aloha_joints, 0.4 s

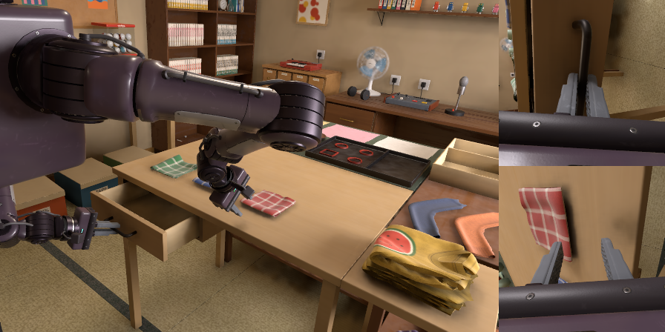R joints 82 53 -116 114 -31 -49 41, 521 -186 834, 64 0 -76, -76 1 -64, 45. L joints 20 38 -121 89 85 -24 -40, 322 144 703, 91 -18 -36, -37 0 -93, 10. Torso joints 729. Base. Camera -197 -714 1332, 75 54 -39, 60 -80 6
[0.347, 0.657, -2.115, 1.557, 1.481, -0.417, -0.698, 0.09, 1.424, 0.917, -2.020, 1.984, -0.535, -0.851, 0.708, 0.41, 0.729, 0.000, 0.000, 0.000]

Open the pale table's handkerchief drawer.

[0.238, 0.677, -2.034, 1.575, 1.487, -0.337, -0.754, 0.00, 1.424, 0.917, -2.021, 1.984, -0.534, -0.852, 0.707, 0.41, 0.729, 0.000, 0.000, 0.000]
